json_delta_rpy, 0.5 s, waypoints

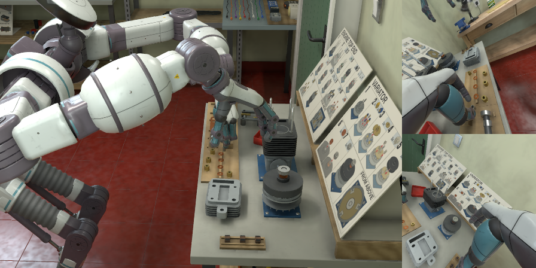R 719 -445 286, 0 0 -100, 94 34 0, 111, tips 21 -8 153, 30 124 155, 6 124 155. L 675 -50 41, 0 0 -100, -34 94 0, 8, tips 22 -38 153, 23 -78 155, 8 -54 93. Base. Camera 686 -1513 896, -5 87 -49, 100 5 -1

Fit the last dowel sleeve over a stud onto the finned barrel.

{"right": {"position": {"x": 0.4, "y": 0.7, "z": 0.2}, "rotation": {"roll": 0.0, "pitch": -0.1, "yaw": -0.1}, "thumb": {"thumb_x": 0.1, "thumb_y": 0.4, "thumb_z": 0.4}, "index": {"index_x": 0.2, "index_y": 0.7, "index_z": 0.5}, "middle": {"middle_x": 0.1, "middle_y": -0.4, "middle_z": 0.0}}, "left": {"position": {"x": 0.0, "y": 0.0, "z": -20.0}, "rotation": {"roll": -0.1, "pitch": -0.2, "yaw": 0.6}, "thumb": {"thumb_x": 0.2, "thumb_y": 0.0, "thumb_z": 0.1}, "index": {"index_x": -0.4, "index_y": 0.2, "index_z": 0.0}, "middle": {"middle_x": 0.1, "middle_y": -0.3, "middle_z": -0.2}}, "base": {"forward": 0.0, "left": 0.1, "turn_left": 0.0}}
